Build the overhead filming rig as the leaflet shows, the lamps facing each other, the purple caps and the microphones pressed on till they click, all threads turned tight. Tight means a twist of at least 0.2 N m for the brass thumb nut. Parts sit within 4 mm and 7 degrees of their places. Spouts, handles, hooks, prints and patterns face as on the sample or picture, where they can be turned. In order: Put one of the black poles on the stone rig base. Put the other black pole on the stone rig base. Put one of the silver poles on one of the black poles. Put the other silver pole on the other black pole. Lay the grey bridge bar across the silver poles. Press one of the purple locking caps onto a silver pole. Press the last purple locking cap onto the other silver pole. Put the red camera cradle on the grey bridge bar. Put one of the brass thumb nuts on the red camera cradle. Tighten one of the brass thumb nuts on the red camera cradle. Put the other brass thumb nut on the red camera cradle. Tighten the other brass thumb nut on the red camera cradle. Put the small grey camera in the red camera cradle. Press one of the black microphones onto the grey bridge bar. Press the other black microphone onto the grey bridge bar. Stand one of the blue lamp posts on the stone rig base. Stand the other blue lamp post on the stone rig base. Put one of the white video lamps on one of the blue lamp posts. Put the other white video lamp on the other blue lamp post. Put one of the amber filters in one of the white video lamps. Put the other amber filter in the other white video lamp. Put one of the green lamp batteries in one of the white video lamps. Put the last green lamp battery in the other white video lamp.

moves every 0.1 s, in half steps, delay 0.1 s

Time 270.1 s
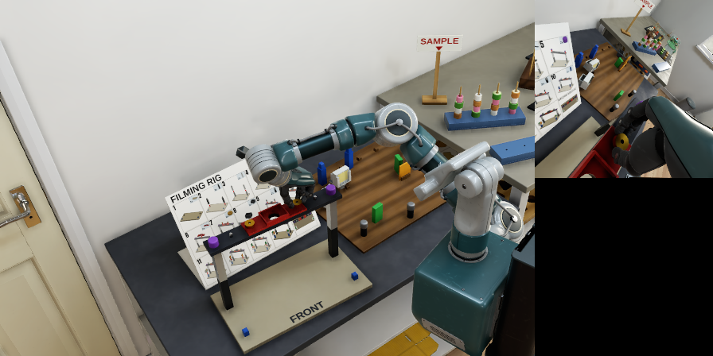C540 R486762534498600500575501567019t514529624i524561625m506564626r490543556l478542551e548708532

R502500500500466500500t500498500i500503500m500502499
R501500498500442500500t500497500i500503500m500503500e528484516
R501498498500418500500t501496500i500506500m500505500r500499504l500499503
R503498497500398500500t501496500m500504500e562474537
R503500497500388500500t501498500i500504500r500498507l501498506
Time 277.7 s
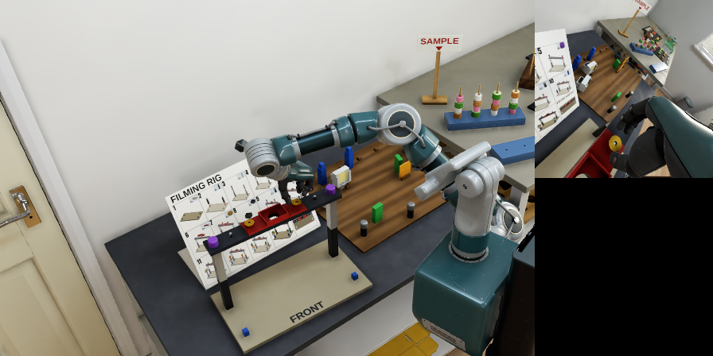C540 R486757534498600500575501566033t515522625i524570625m507571626r490542560l478540554e549704528

Rl500500503
Rr500500502
R501500498500492500500r500500502
R499500496500470498500m499500499l501500501e508508525
R499500494501444498500r500499501
R501500496502418500500r500499501l501499501
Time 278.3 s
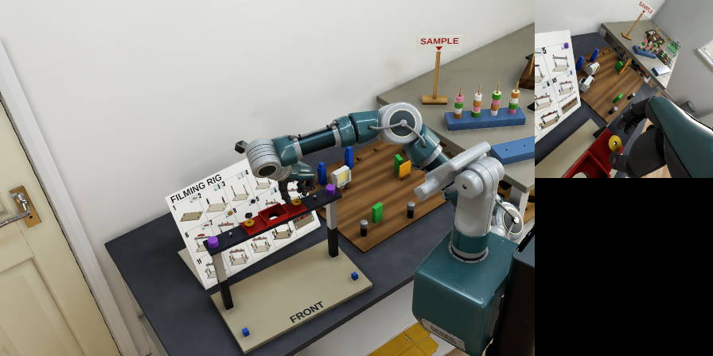C540 R486757534499600500569501572034t515522625i524571625m507572626r490542564l478540558e550704529

R503500495500402500500
R505498497500396500500r500499501
R503500497500394500500
R501500498500394500500
R501500498500394500500
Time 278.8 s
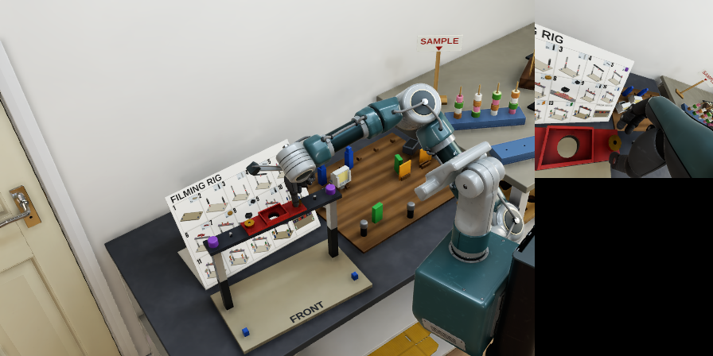C540 R486757534499600500495500600034t515522625i524571625m506572625r490540566l479539559e564702542

R501500498500394500500
R503500497500398500500
R501500498500414500500e553546559
R501498498500436500500
R499498496500466500500
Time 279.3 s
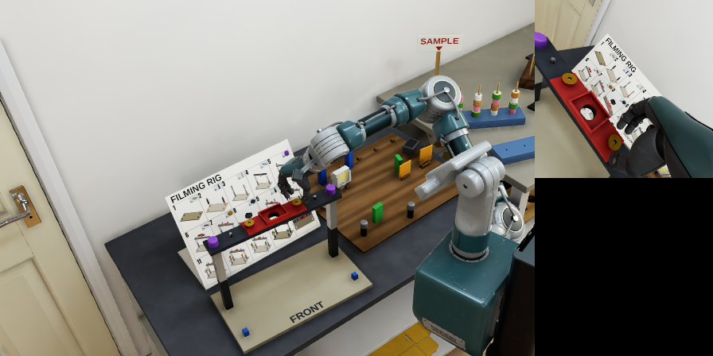C540 R487757534499600500420499560034t515522625i524571625m506572625r490540566l479539559e580711560

R499500496500488500500
hold
hold
R501508498
R501518498498502500500
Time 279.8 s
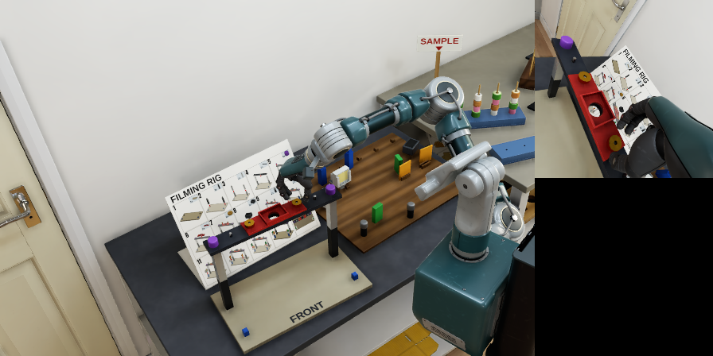C540 R487757534499600500412499547034t515522625i524571625m506572625r490540566l479539559e582714562

R500524498
R500522498
R499514496
hold
hold
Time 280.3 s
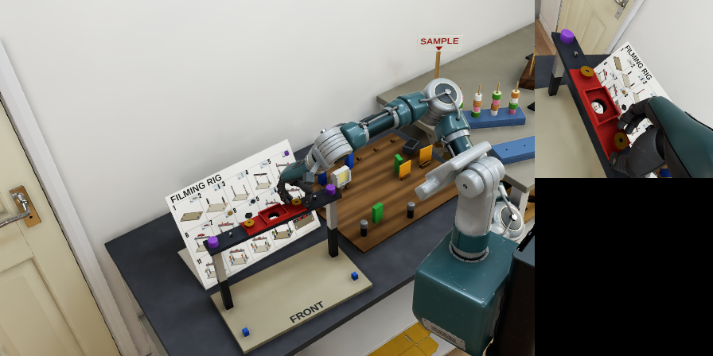C540 R487762534499600499412499548034t515522625i524571625m506572625r490540566l479539559e582716563

hold
R501500498503498503500t500506500i500495500m500496500
R503500497506498507500
Rt500506500i500495500m500496500
R501498498503500503500t500505500i500495500m500496500
Rm500496500
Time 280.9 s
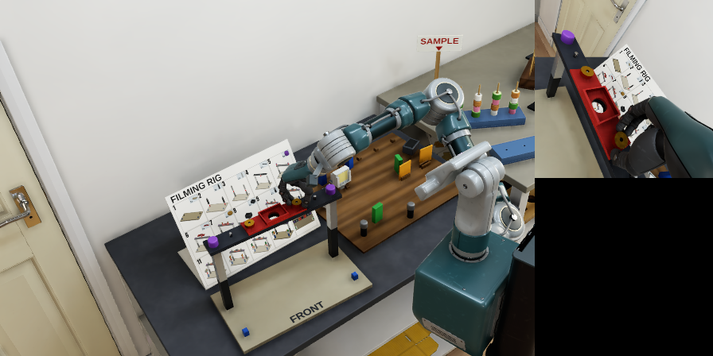C540 R487762534496600502412495547025t515527625i524566625m506568625r490540566l479539559e583716564

Rt500501499i500499500m501500500
Rt500506498i499497499m500499499r500500499
Rt501512496i499495498m500497498r500500497l500500497
Rt501514496i499493498m500495498l501500497
Rt501514496i499493498m500495498r500500497
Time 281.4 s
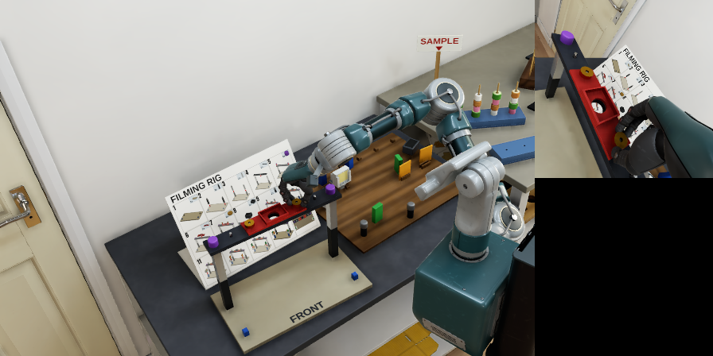C540 R487762534495600502412495547019t515530624i524564625m506565624r490540565l479539559e583716564

Rt501514496i499492498m500494498r500500497l501501498
R499500496t502523492i498488496m499490496l500500498
R500502498t504532486i497482494m499485494r500500497l500500498
R500504498500506500500t504533484i497482493r500500497l500500498
R502502500500518500500t504534484i497481493m500484493l500501498
R501502498502530500500r500501498l500501498e483478479
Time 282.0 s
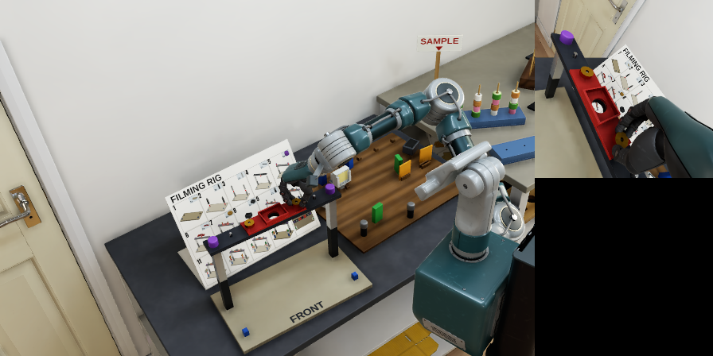C540 R487762534495600502412495548016t516533624i524563625m505564624r490540559l479540554e583716564

R499502496502542500500m500483493l500501498
R499502496500548500500
R500502498500550500500i497483493r499501499l500501499
R500502500500552500500e463476464
R500502498500552498500
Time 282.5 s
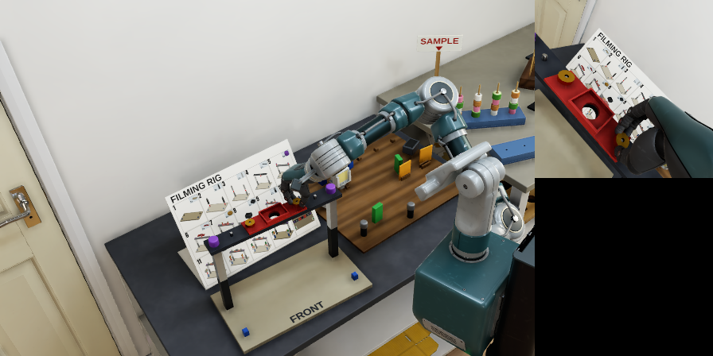C540 R487762534496600503433495574015t511533623i524561625m507566625r490541557l478541551e577710557

R499502496500544498500t511533484i497485494m498481491r500501499
R501502498500532500500
R502502500500522500500t514533485i497486495m498480491r500501499
R501502498500520500500
R501502498500518500500
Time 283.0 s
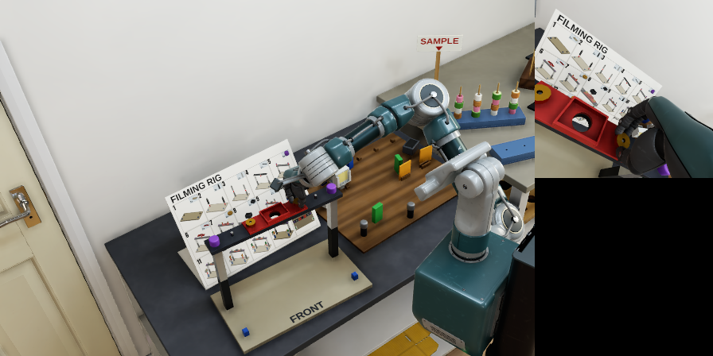C540 R487762534497600504460495592015t509533623i523560624m507566625r490542556l478542551e570707551

R501502498500518500500t513534484i498486494
R501502498500518498500
R501502498500518498500
R500502498500518500500e486494483
R500502498500518500500
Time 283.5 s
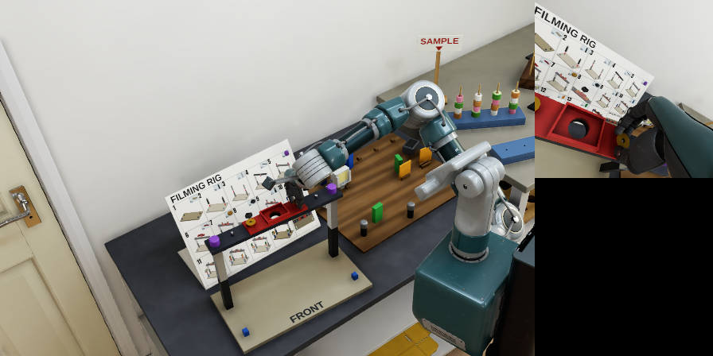C540 R487762534498600504474496597015t512533624i524559624m507566625r490543556l478542551e566706548

R501502498500518500500
R501502498500518500500t513534483i497487495
R500500498500494500500
hold
hold
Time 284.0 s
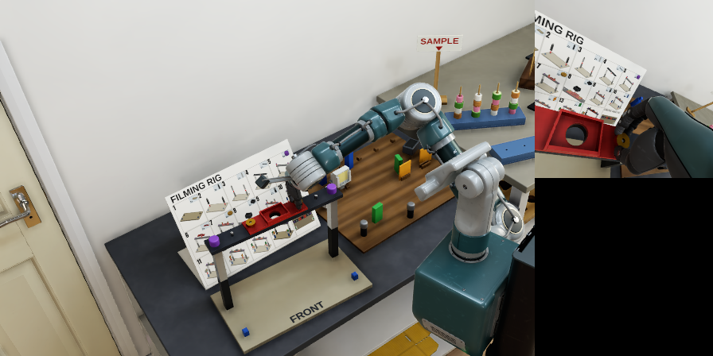C540 R486762534498600504483495598015t512533624i524559624m507566625r490543556l478542551e564705545

R501500498
hold
Rt506518494i498493498m499489496
R501498498t499500500i500499500m500499500
Rt500499500i500501500m500501500
R501496498t500499500i500502500m500502500
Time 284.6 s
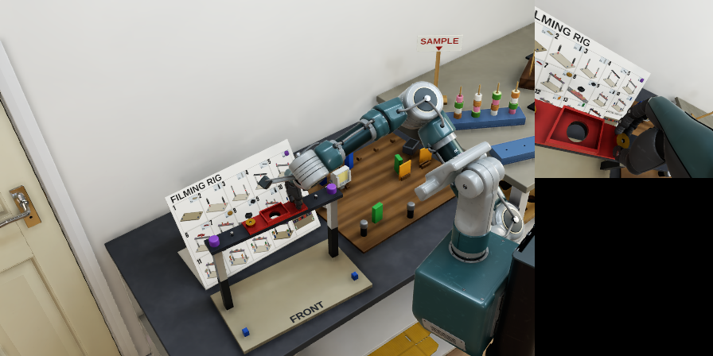C540 R486762534498600504479496598017t513531624i524560625m507566625r490543556l478542551e565705546

Rt501499500i500503500m500502500
R499496496t501498500i500503500m500502500
R500488498t501490500i500509500m500508500r500500503l501498502
R502478500t501491500i500509500m500506500r500499504l501497503
R513470509500504500500t501494500m499503500r500498507l500498505
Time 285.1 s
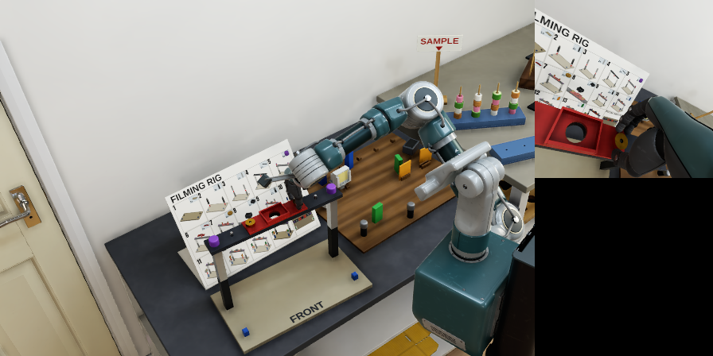C540 R486761534498600504480496598031t514525624i524568625m507573625r490542558l479541552e565705546

R529470526500506500500m499498500l500499504
R548470548500510500500t501495500i500505500m500503500r500500504e553492522
R565474567500512500500t500490500i500510500m500509500r500500502l501500502e569494531
R576478577500514500500t500485500i500515500m500515500r500500502e577500537
R577488580500514500500t500486500i500514500m500513500l500500502e578508541
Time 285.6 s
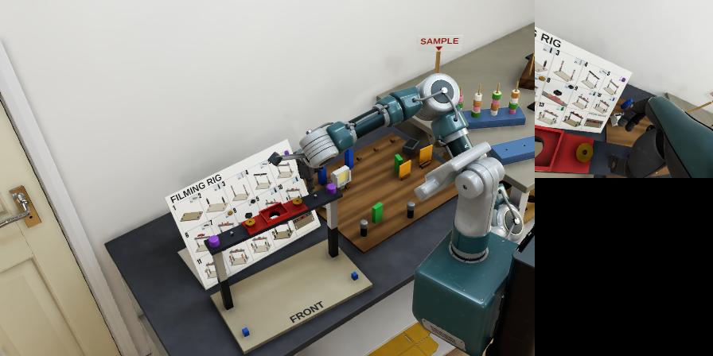C540 R497754545498600504487496599049t515515624i524579625m506580625r490541564l479539557e576703550

R575498583500514500500r500500502l500500502e577516539
R573510583500516498500e575524538
R573520583500516500500e570530537
R571528582500516500500e570532535
R569534582502514500500e568536533
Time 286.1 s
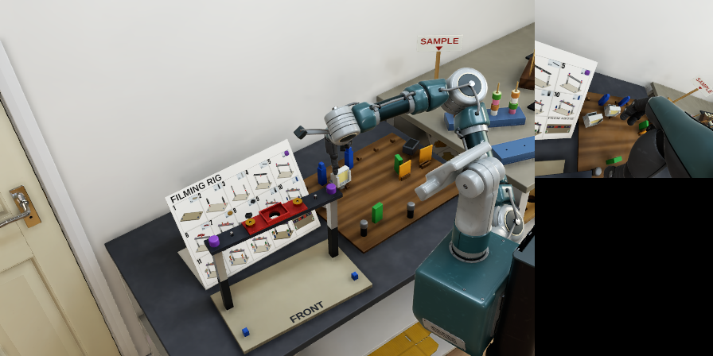C540 R516756567498600503500497600072t515503624i524591625m506590625r490541566l478539559e595707560

R567538581501514498500e565540530
R566542579500514498500e562542526
R564544579500514500500e561544523
R564548579500514500500e558544519
R564550579502514500500
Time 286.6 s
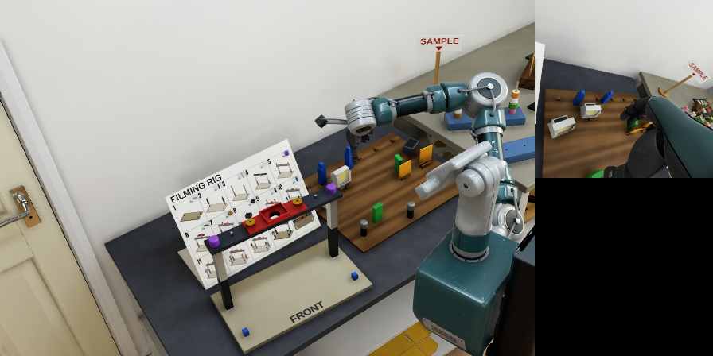C540 R532766588499600503512497599072t515503624i524591625m506590625r490541566l478539559e611717567

R564550579502514500500
R562550578500514500500
R562550578500514500500
R562550578500514500500
R564550579502516500500
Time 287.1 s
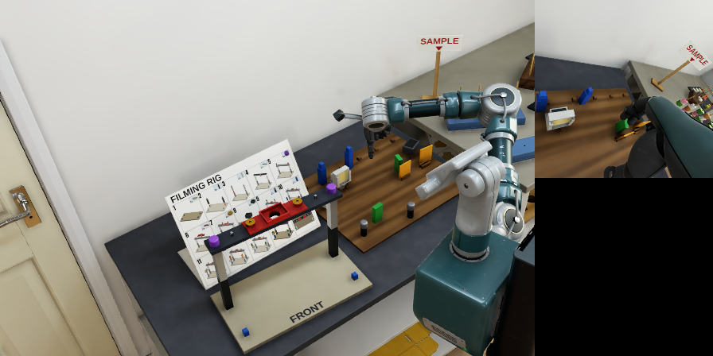C540 R548779609500600503524497597072t515503624i524591625m506590625r490541566l478539559e624729571

R564550579502516500500e533556509
R562550580502514500500e529556508
R562550580500514500500
R562548578500516500500
R562548578502516500500e511534504
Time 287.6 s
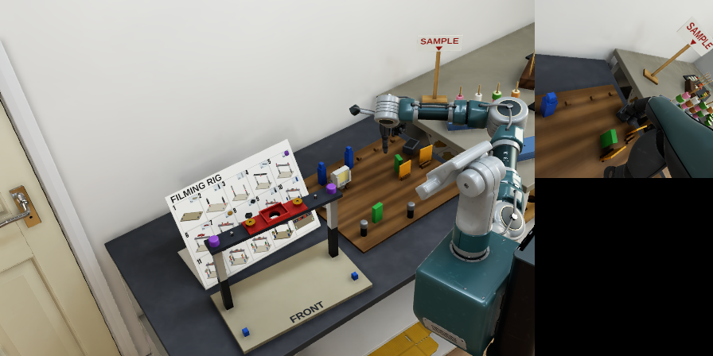C540 R564792630500600502537498593072t515503624i524591625m506590625r490541566l479539559e632741572

R562548580502516500500e503534505
R562548580500518502500e494526508
R560548580500518502500
R560548578502518500500
R554546571502516500500
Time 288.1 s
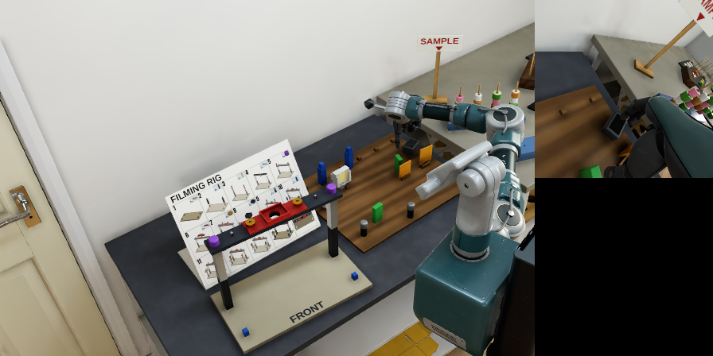C540 R580805651500600502550499586072t515503624i524591625m506590625r490541566l479539559e632748574

R545540559502516500500
R530534538502510500500
R514528517502506500500
R503518503
R500508498
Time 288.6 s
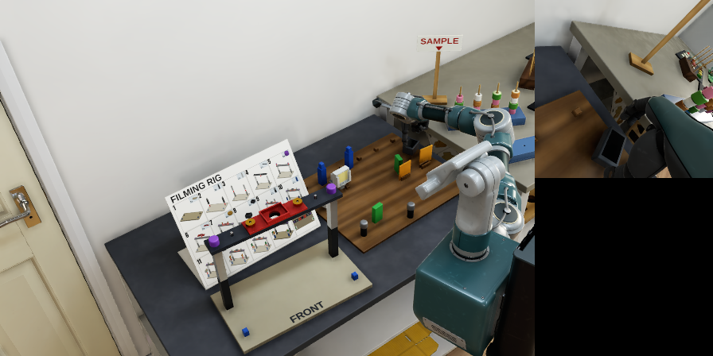C540 R588815663501600502559498581072t515503624i524591625m506590625r490541566l479539559e626752576

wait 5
R499496496
hold
hold
hold
R503512493500502502500t500501500i499499500m500499500
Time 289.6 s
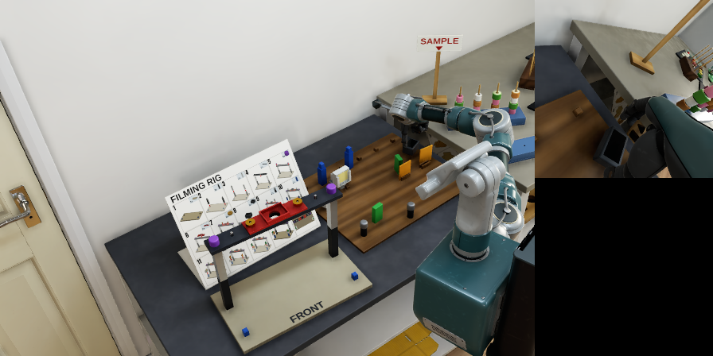C540 R588815663501600502559498581072t515503624i524591625m506590625r490541566l479539559e625752576

R504526491500504502500t500504500i499496500m500497500e496502501
R504532493t500510500i500490500m500492500e493508504
R501526496t500513500i500487500m500488500e491510504
R501516496t500512500i500487500m500488500e493508504
Rt500501500i500499500m500501500
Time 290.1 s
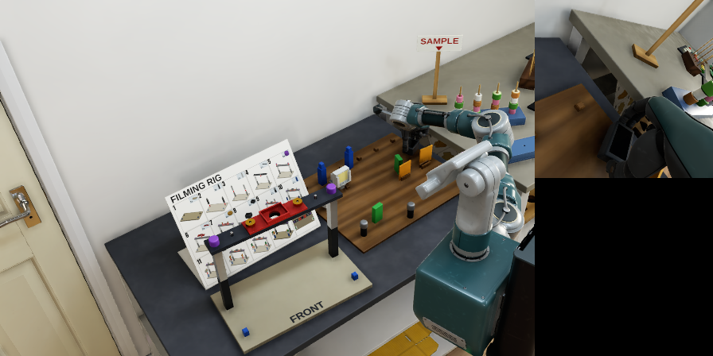C540 R589821662500600502560498580055t515512624i524581625m506582625r490541566l479539559e625753577

Rt501511499i499497500m500498499r500500498l500500499
Rt502522497i499492499m499493498r500500497l501500497
Rt502526496i499488499m499489498
Rr500500497l501501497
Rt502526495i499485498m500486497r500500497l501501497
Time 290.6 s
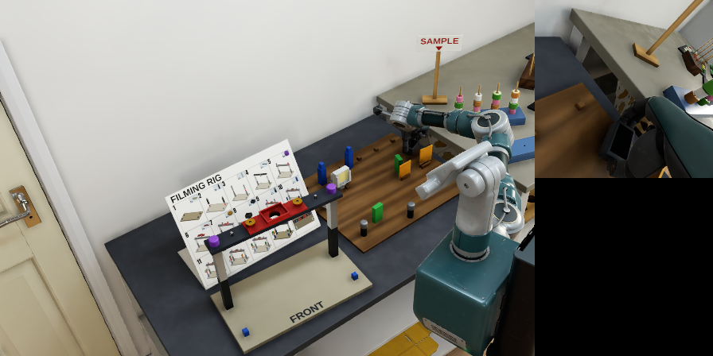C540 R588822662500600502560498580053t515514624i524581625m506581625r490541564l479539557e625753577

hold
Rr500500497l500500498
R501488498
R501468498500498500500t501527495m500487497r500501497l500500498
R499446494500492500500
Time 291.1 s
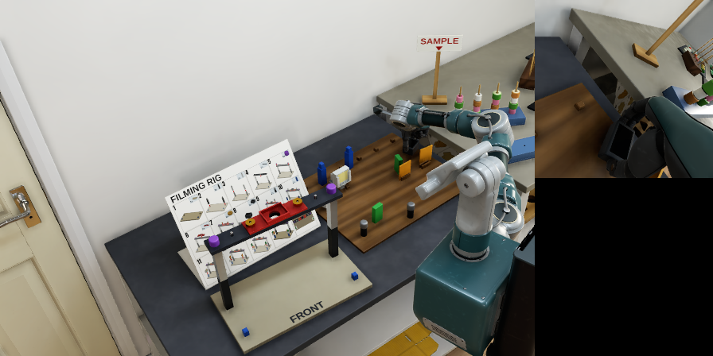C540 R589821662500600502560498580052t515513624i524581625m506581625r490541560l479540553e625753577

R493436487500484500500
R480430478500474500500r500501498l500501499
R468424469500466500500
R457420457500460500500
R451422450500458500500
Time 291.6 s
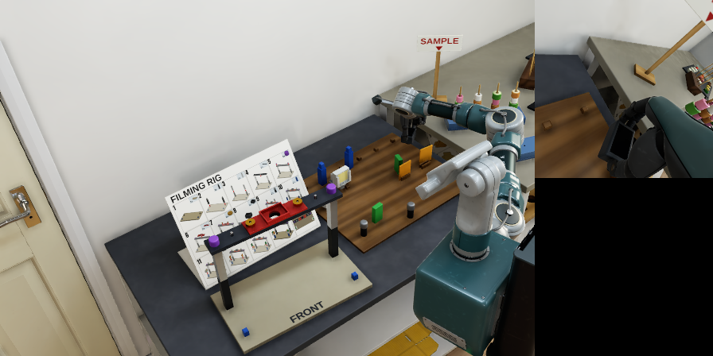C540 R584804658500600502543498590052t515513624i524580625m507581625r490542557l479541551e632750574

R448426445500458500500r499501499l500501499e524484488
R443428442500458500500e518484490
R440434436500458500500e516486490
R437438433500458500500
R436442429500458500500
